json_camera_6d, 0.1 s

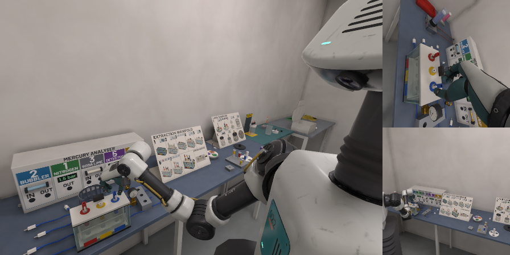R -312 249 711, -12 80 58, -99 -9 -8, 27, tips 30 23 125, 24 65 125, 6 65 125, -10 41 66, -21 40 59. Base. Camera 685, 7 -94 -33
{"arm": {"position": [-0.312, 0.249, 0.711], "rotation": [0.015, 0.587, -0.810, -0.993, -0.089, -0.083], "gripper": 0.027, "thumb": [0.030, 0.023, 0.125], "index": [0.024, 0.065, 0.125], "middle": [0.006, 0.065, 0.125], "ring": [-0.010, 0.041, 0.066], "little": [-0.021, 0.040, 0.059]}, "base": [0.000, 0.000, 0.000]}

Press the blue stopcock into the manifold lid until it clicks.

{"arm": {"position": [-0.312, 0.249, 0.713], "rotation": [0.015, 0.585, -0.811, -0.993, -0.089, -0.083], "gripper": 0.028, "thumb": [0.021, 0.023, 0.126], "index": [0.024, 0.065, 0.125], "middle": [0.006, 0.065, 0.125], "ring": [-0.010, 0.041, 0.066], "little": [-0.021, 0.040, 0.059]}, "base": [0.000, 0.000, -0.001]}
